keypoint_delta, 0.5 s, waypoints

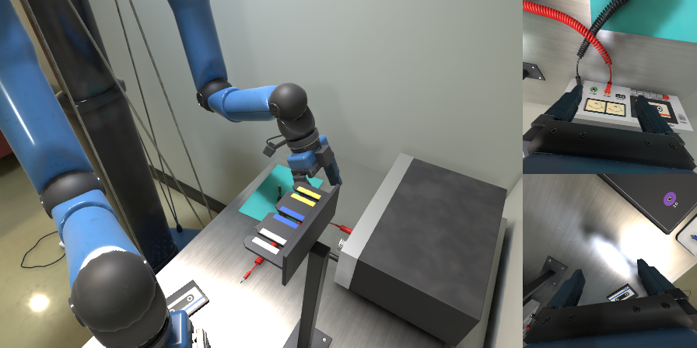R -139 521 158, 5 100 -3, -98 5 -20, 94. L 130 528 520, 38 89 -27, 57 0 82, 94. Camera 653, -1 67 74, 100 2 0

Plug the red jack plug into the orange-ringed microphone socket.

R500500500 L484494512512491491512491491
